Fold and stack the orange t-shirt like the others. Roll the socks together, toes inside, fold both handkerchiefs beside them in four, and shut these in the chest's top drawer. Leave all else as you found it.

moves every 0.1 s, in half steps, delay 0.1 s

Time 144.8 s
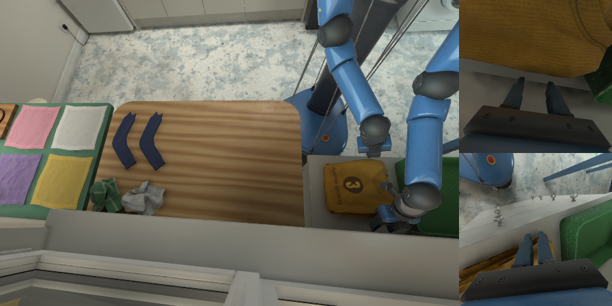C570 R619707314541591490591458493014e570632393 L612707246497593463600500493045e633639344

R474450511 L494448505
R468452508500502500503 L491450514502502499500
R460456505498504501500 L487454523506504499500
R452460502496508502509 L483458533508508498500
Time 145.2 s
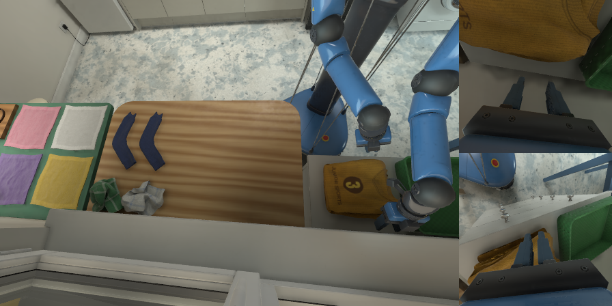C570 R613696317541591489591458492014e566636399 L610696248497593464600500492045e633640346

R442462501496512502500 L479460542512510496500
R436464502495512503511 L475460549513510495500
R432466499496512505500 L476462553514512497500
R432468499496512505506 L476464553514512497500
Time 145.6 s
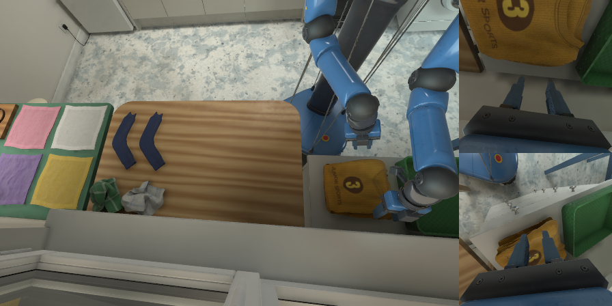C570 R599688317538591482590460486029e561639405 L605687257497596472599498484045e632641348

R434468498496512505500 L477464552516512496500
R439470500496512505504 L477466548513512495500
R447474498496512505500 L481470541512510496500
R457480500496510502500 L483476533510508497500
